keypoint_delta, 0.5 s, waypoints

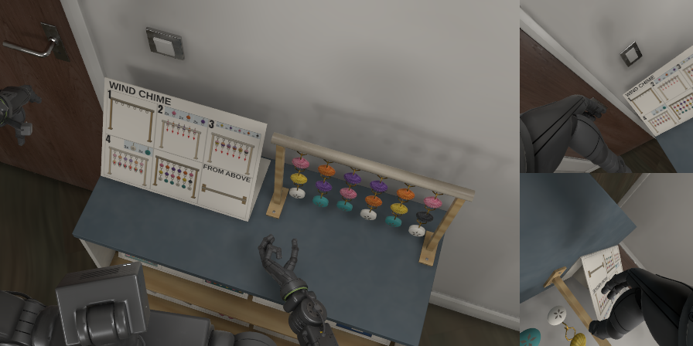R 56 1570 596, 21 -2 98, -95 21 21, 44, tips 13 11 105, 20 67 106, 5 68 105, -8 34 55, -18 34 49. L -467 1218 726, 0 100 0, -15 0 -99, 81, tips 13 10 103, 18 -89 104, 3 -90 105, -11 -90 102, -24 -88 86. Base. Camera 2455, 0 90 44, 100 0 0

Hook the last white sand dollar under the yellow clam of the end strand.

R495492482504498500496500502t500500500i500500500m500500500r500500500l501499501 L500500500500500501500500501 B500500500
